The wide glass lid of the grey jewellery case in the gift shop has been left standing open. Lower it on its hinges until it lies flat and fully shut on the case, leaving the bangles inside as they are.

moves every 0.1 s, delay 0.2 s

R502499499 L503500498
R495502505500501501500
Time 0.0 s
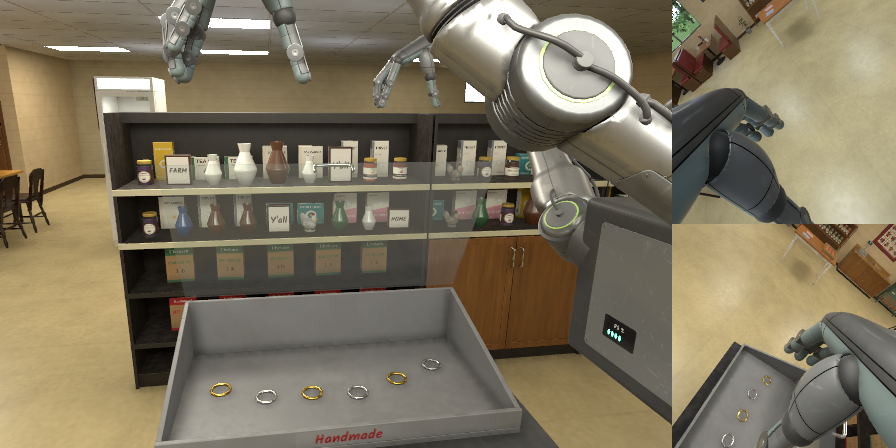C515 R541502536500600500401500485114t518487647i525624648m505625649r485625645l467623622e626504562 L469495391500600500599500515114t518513647i525376648m505376649r485375645l467377622e550500367

R485507516501504503500
R472514527501507505500
R462519536502509506500
R455522540502511507500
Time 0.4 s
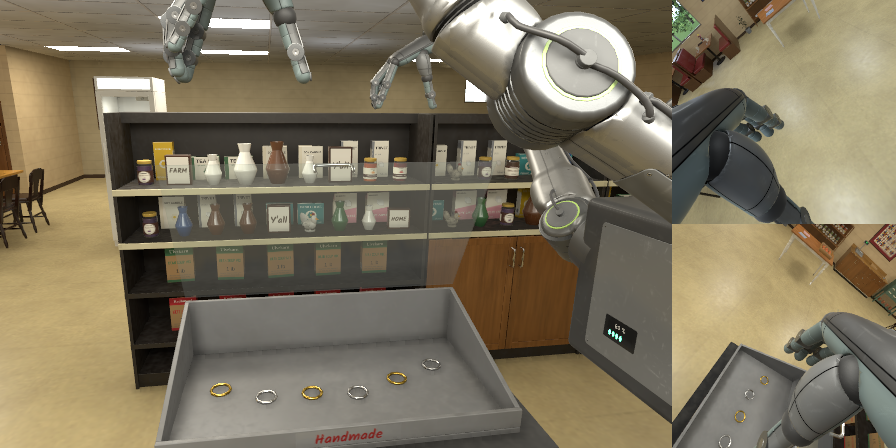C515 R536503540497600501401498489114t518487647i525624648m505625649r485625645l467623622e622508564 L470494391500600500599500515114t518513647i525376648m505376649r485375645l467377622e551499367

R451523540503512507500
R450522538503513507500
R450522537503514507500e458533508
R450521536504515508500
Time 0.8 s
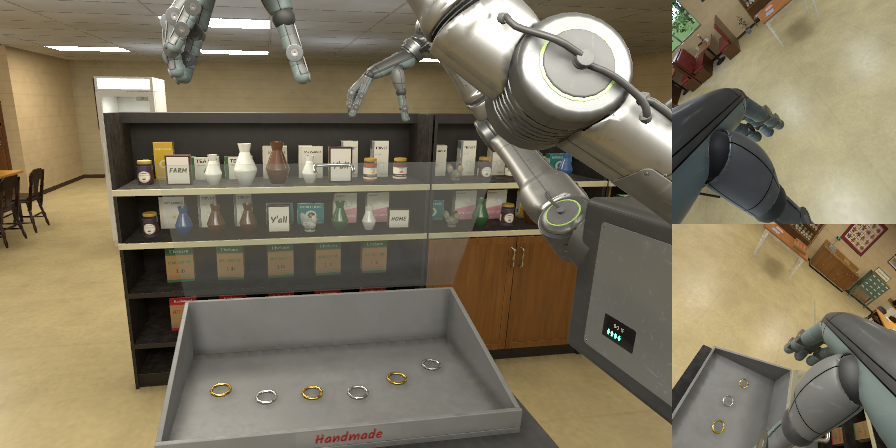C515 R520511554490599503400490501114t518487647i525624648m505625649r485625645l467623622e607520570 L469495392500600500599500515114t518513647i525376648m505376649r485375645l467377622e551499367

R448520535504515508500
R446521534505517508500
R444521534505518508500
R444523532506519508500
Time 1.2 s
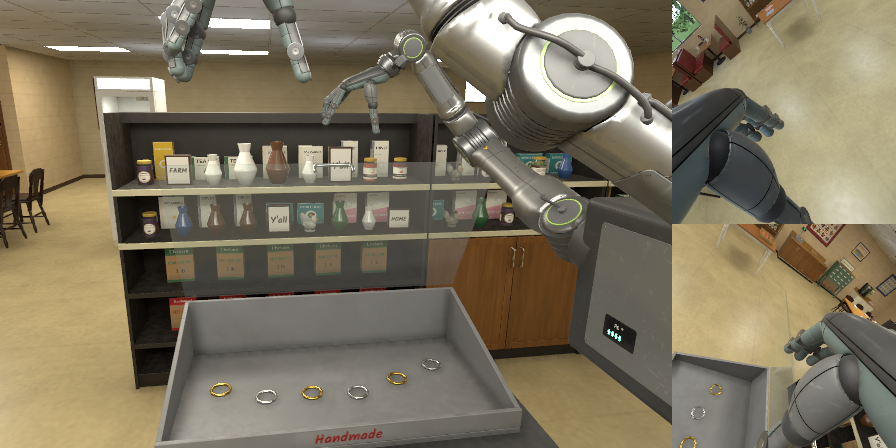C515 R502518567483598508403482518114t518487647i525624648m505625649r485625645l467623622e591532572 L470494391500600500599500515114t518513647i525376648m505376649r485375645l467377622e551499366

R445523531506520508500
R447525529506521508500
R448527527507522508500
R448531523507523508500
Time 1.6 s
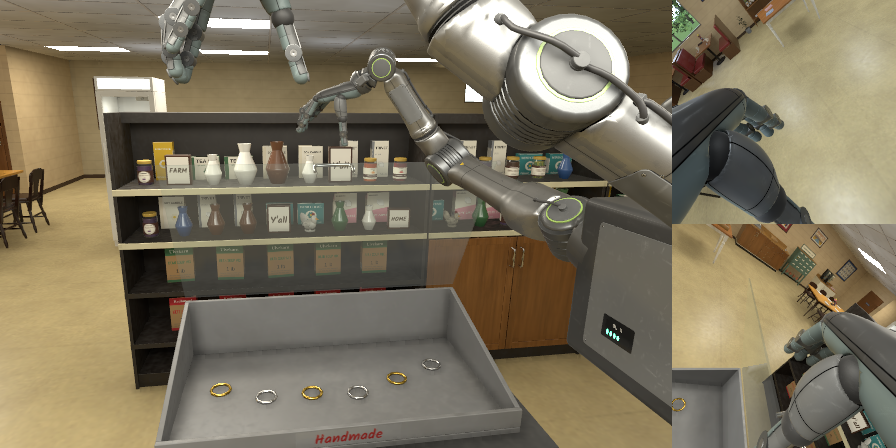C515 R483526578478596517411473537114t518487647i525624648m505625649r485625645l467623622e574545569 L469495391500600500599500515114t518513647i525376648m505376649r485375645l467377622e551499367

R448535519508523508500
R450540514508523507500
R452545509509523506500
R458548503508522505500
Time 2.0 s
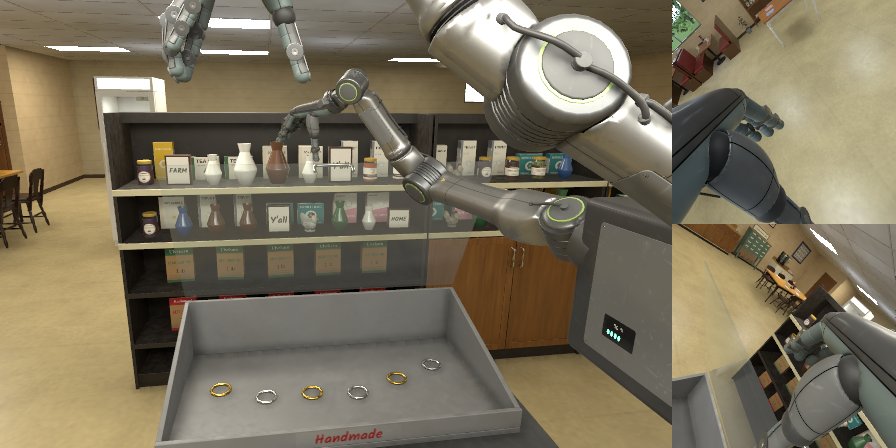C515 R465537586476592529426463556114t518487647i525624648m505625649r485625645l467623622e557557561 L469494391500600500599500515114t518513647i525376648m505376649r485375645l467377622e551500366

R464548498508519504500
R473544496507516503500
R480538495506513502500
R488526495504509502500
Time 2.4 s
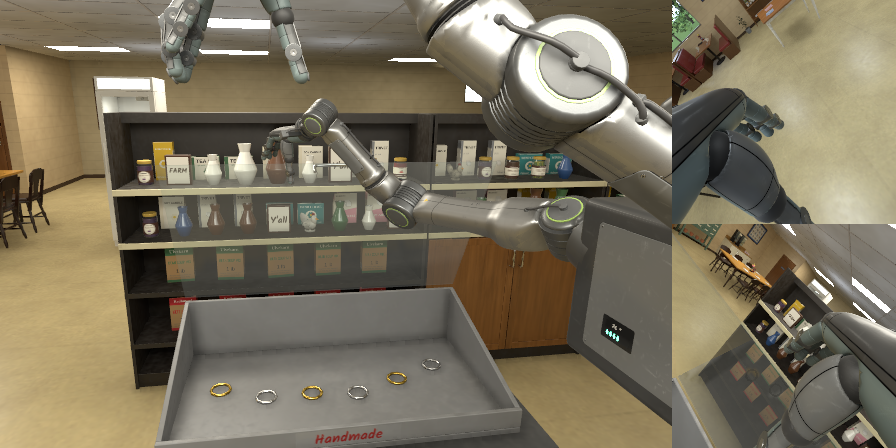C515 R452553588480589541442455568114t518487647i525624648m505625649r485625645l467623622e544571550 L469495391500600500599500515114t518513647i525376648m505376649r485375645l467377622e551500367

R494514496
hold
R502500499
hold
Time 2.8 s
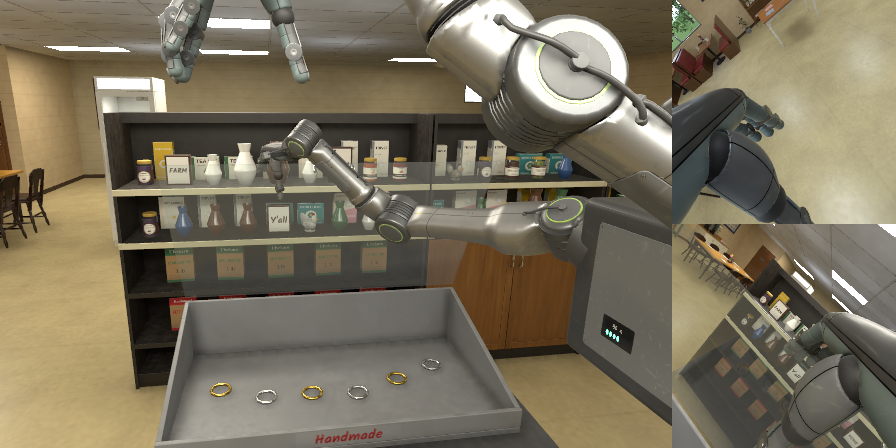C515 R448559587482587546448452571114t518487647i525624648m505625649r485625645l467623622e541577546 L469494391500600500599500515114t518513647i525376648m505376649r485375645l467377622e551500367

hold
hold
hold
R503497498
hold
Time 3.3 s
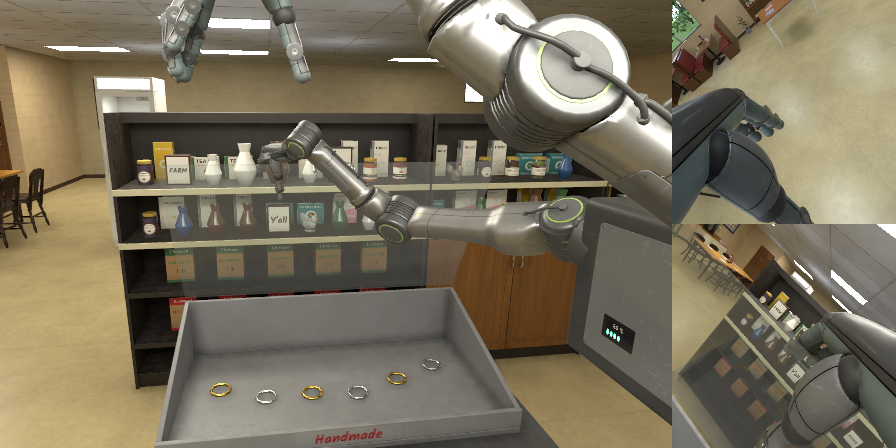C515 R448560587482587546449452571114t518487647i525624648m505625649r485625645l467623622e541577546 L469494391500600500599500515114t518513647i525376648m505376649r485375645l467377622e551499367

hold
hold
hold
R502498499
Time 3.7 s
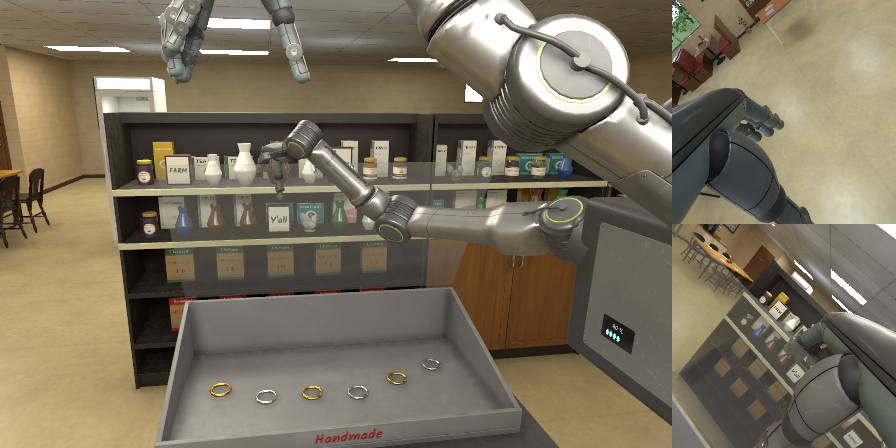C515 R448559587482587546449452571114t518487647i525624648m505625649r485625645l467623622e541577546 L469494391500600500599500515114t518513647i525376648m505376649r485375645l467377622e551499367

hold
R502498498
R502502491501501500500
R502508482
R502516469503503501500
R503522458503503502500
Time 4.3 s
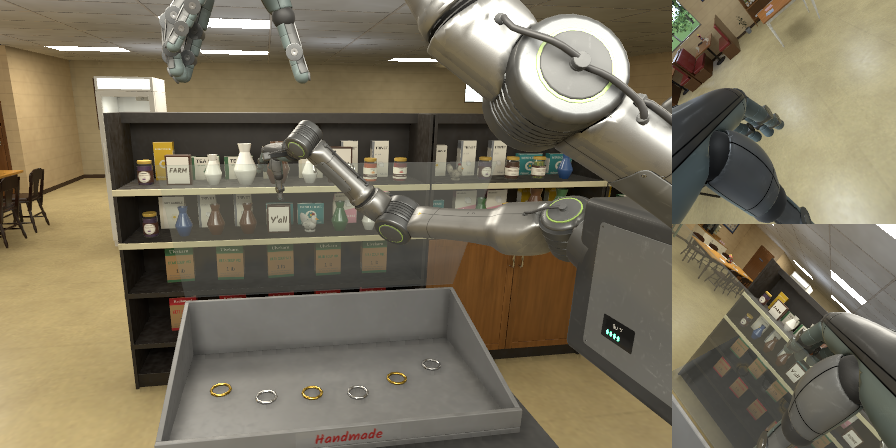C515 R449560585482587547449451571114t518487647i525626648m505625649r485625645l467623622e541578545 L469494391500600500599500515114t518513647i525376648m505376649r485375645l467377622e551499367

R503530447504504503500i501496502
R504536441505504503500 L503501496
R504542438505504504500i501495502
R504546438505503505500i502496501
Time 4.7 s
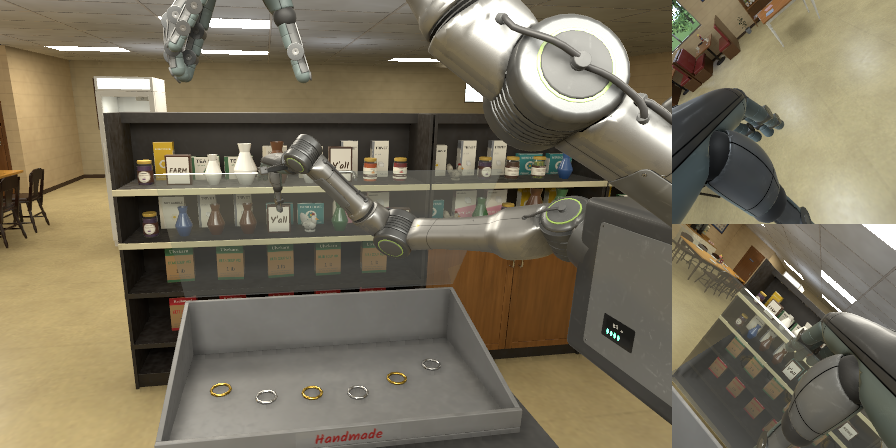C515 R450568572481584551455447571114t518487647i524626648m505625649r485625645l467623622e538590539 L470494391500600500599500515114t518513647i525376648m505376649r485375645l467377622e550500366

R505549440503503505500i502497501
R505551443502502505500
R506552445501502505500
R506553447500501504500
